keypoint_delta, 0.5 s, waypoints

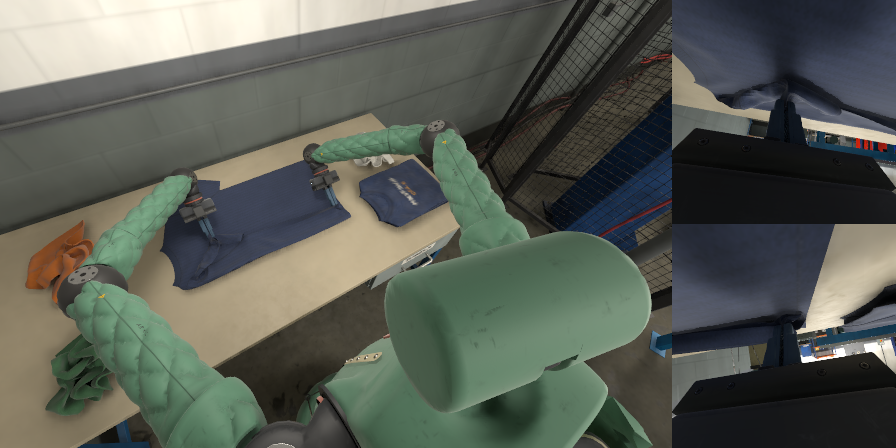R 79 991 791, 44 62 -66, 83 0 55, 2. L -370 975 597, 38 73 -57, 84 0 55, 3. Base. Camera 1828, 7 82 57, 100 -9 0

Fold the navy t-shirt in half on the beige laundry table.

R492515510508490497501490492 L487524521499495493506495498
